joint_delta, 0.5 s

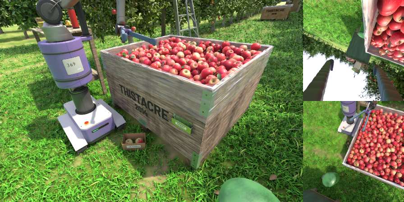R joints -78 57 133 -88 86 -5, 522 361 873, 97 -25 -7, 22 94 -27, 190. Torso joints 43. Camera 1315 -257 1048, -64 54 -55, 67 74 -5

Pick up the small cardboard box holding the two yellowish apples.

R500491503500500494500 T482
